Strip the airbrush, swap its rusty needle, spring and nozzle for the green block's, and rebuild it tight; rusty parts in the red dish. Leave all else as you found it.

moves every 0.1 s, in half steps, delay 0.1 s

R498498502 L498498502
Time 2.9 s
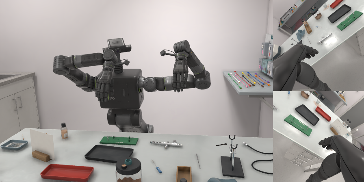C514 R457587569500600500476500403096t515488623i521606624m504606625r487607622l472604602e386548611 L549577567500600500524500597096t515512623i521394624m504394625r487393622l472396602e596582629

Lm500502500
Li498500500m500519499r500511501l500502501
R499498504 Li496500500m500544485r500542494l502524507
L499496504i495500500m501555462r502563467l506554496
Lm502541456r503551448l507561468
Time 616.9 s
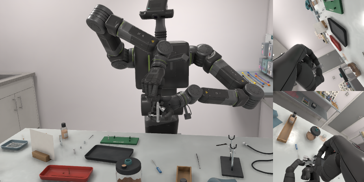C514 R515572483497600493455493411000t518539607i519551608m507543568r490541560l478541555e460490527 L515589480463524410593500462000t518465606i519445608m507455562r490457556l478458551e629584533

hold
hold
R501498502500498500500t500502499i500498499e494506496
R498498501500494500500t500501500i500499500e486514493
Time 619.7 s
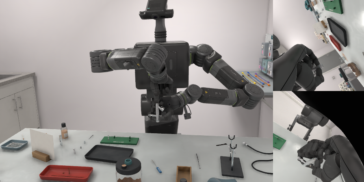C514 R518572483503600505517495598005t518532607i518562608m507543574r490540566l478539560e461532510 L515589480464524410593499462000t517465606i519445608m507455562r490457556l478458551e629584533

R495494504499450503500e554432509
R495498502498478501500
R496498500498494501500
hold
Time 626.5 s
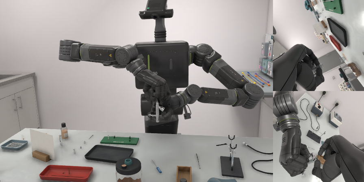C514 R517572482505600498596494473005t518532607i518562608m506543574r490541565l479539560e424522528 L515589480464524410593499462000t518465606i519445608m507455562r490457556l478458551e629584533

R504498505500400500500
R507496506500394500500
R507498506500392500500
R504498505499390503500e606496453
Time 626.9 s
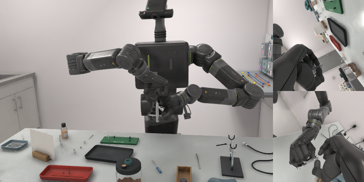C514 R517572482506600502591494542005t518532607i518562608m506543574r490540566l479539560e434535519 L515589480464524410593499462000t518465606i519445608m507455562r490457556l478458551e629584533

R502500505499390503500e613480463
R501498506499400503500
R501498506499412503500e592486481
R500498504497420503500e581462490
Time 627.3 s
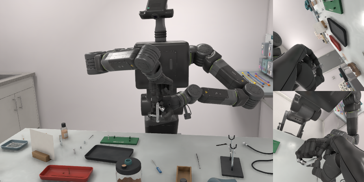C514 R518572483504600506538493592005t518532607i518562608m506543574r490540566l479539560e456534511 L515589480464524410593499462000t518465606i519445608m507455562r490457556l478458551e629584533

R498498505497428503500e571426501
R497496503499434503500e568414511
R496496502498458501500e548440509
R496498502498480501500
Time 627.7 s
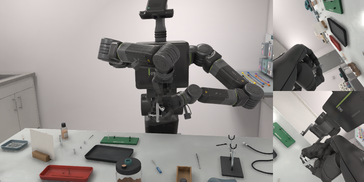C514 R517572483499600506490494599005t518532607i518562608m506543574r490540566l479539560e470522511 L515589480464524410593499462000t518465606i519445608m507455562r490457556l478458551e629584533

hold
R496498502
hold
Rt499504500i500496500
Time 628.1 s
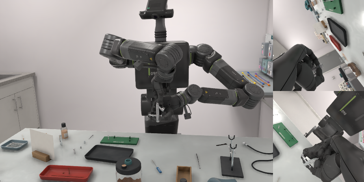C514 R517572483499600505486495599005t518532607i518562608m506543574r490540566l479539560e473519511 L515589480464524410593499462000t518465606i519445608m507455562r490457556l478458551e629584533

R502498504t500505500i501495500
R502496504501502502500i501495500e511496500
Ri500495500e509496500
R499498503i500495500
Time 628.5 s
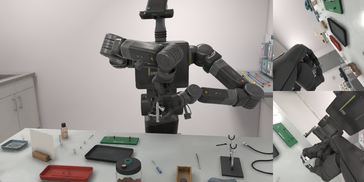C514 R518572483498600505487494599000t518537607i519557608m506543574r490540566l479539560e474519511 L515589480464524410593499462000t518465606i519445608m507455562r490457556l478458551e629584533

R499500503500502500500t500501500i501495500
R499498503500504500500t500502499i501496499
R499498503500508500500t500504499
R497498503500512500500t500504500
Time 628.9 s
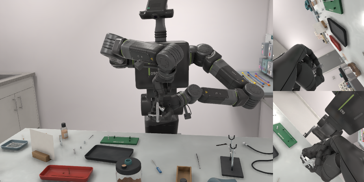C514 R518572483498600506489494599000t518538606i520552608m506543574r490540566l479539560e474518511 L515589480464524410593499462000t518465606i519445608m507455562r490457556l478458551e629584533

R496498502500524500500t500500499i500498499
R498498501499538498500t500501499i500496498m500500497r500500498l500501498e472496501
R498498501499554498500r500500497l501500497
R498498501499566498500t501503498m500500497l501500497e434512503
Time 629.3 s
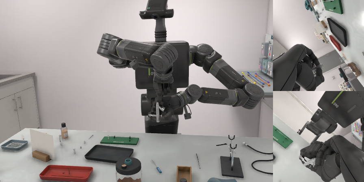C514 R518572483499600506509494599000t517538606i519551608m506544573r490540565l478539558e470518511 L515589480464524410593499462000t518465606i519445608m507455562r490457556l478458551e629584533

R497498499500572500500m500500497r500500497l501500498e420526507
R497498499500574500500m500500497l500501498
R498498501497574499500m500500497r500501498e415522516
R498498501497574499500e413526521
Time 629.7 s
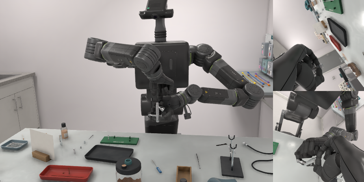C514 R518572483502600505557495582000t518538606i519551608m506544569r490540561l479540555e456521513 L515589480464524410593499462000t518465606i519445608m507455562r490457556l478458551e629584533

R496498502499572498500
R498498501499572498500
R498498501500572500500
R498498501500574500500e444476536
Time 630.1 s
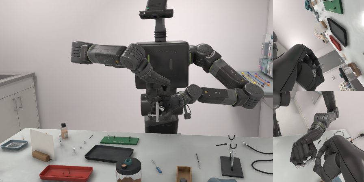C514 R518572482504600502590495543000t518538606i519551608m506544568r490541561l479540555e440524518 L515589480463524410593499462000t518465606i519445608m507455562r490457556l478458551e629584533

R498498501499574498500
R498496501497572499500e461456539
R498496501497572499500
R499498503499572498500e489424540
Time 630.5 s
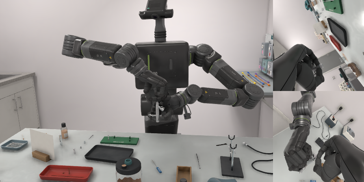C514 R517572482504600499600496492000t518538606i519551608m506544568r490541561l479540555e429517526 L515589480463524410593499462000t518465606i519445608m507455562r490457556l478458551e629584533

R499498503500574500500
R501498502500572500500
R501498502498564501500
R502498504498556501500
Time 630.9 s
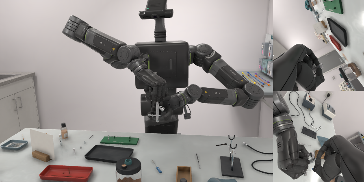C514 R516572482504600497583495444000t518538606i519551608m506544568r490541561l479540555e432499534 L515589480464524410593499462000t518465606i519445608m507455562r490457556l478458551e629584533

R499496503500552500500
R499496503499546498500e600420537
R499498503500544500500e559460520
R499498503500544500500e512498497
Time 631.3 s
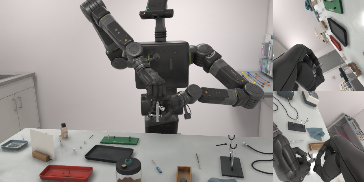C514 R516572482502600495559495419000t518538606i519551608m506544568r490541561l479540555e451478542 L515589481463524410593499462000t518465606i519445608m507455562r490457556l478458551e629584533

R498498501499554498500e487520482
R496498502497566499500e491528469
R497498503497574499500e505532463
R500496504500574500500e519532459
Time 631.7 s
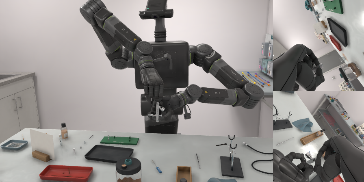C514 R515572482500600494522494403000t518538606i519551608m506544568r490541561l479540555e452480539 L515589480464524410593499462000t518465606i519445608m507455562r490457556l478458551e629584533

R502498505500574500500e541520464
R502498505500572500500e548520465
R502498505500562500500e536532462
R500500504500550500500e520540462
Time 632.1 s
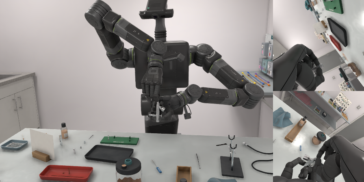C514 R516572482497600494471493404000t518539606i519551608m506544568r490541561l479540555e458484532 L515589480464524410593499462000t518465606i519445608m507455562r490457556l478458551e629584533

R498500505500530500500
hold
hold
Rt500502499r499500499l500500499
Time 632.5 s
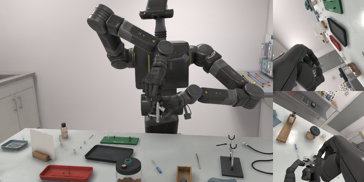C514 R516572483496600494455493411000t518539606i519551608m506544568r490541561l479540555e461489527 L515589480464524410593499462000t518465606i519445608m507455562r490457556l478458551e629584533

hold
Rt500501500i500501499m500500502r500500502l500500502e495510494
R498500501502498499500t500499500i500503500r500501503l501499503
R496500502502490499500t500494501i499507501m500500502r500500503l501498503e475522489
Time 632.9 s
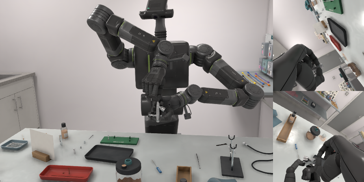C514 R516572483496600494455493411000t518539606i519551607m506544569r490541561l478540555e461490527 L515589480463524410593499462000t518465606i519445608m507455562r490457556l478458551e629584533

R496498502500476500500t500490502i499511501m500500502r500500502l500499503
R496498502500458500500t500493501i499508500m500500502r500500502l500500502
R497498499500436500500t500498500m500500502r500500502
R498498501500416500500m500500502
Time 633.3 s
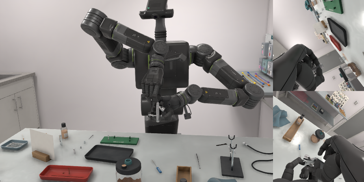C514 R516572482497600495476494403007t518531607i518561608m506544571r490541564l479539559e454493526 L515589480463524410593499462000t518465606i519445608m507455562r490457556l478458551e629584533

R500498500499402498500m500500502r500499501
R500498500499400498500m500500502r500499501e409536527
R500498500500412500500
R502498499502422499500
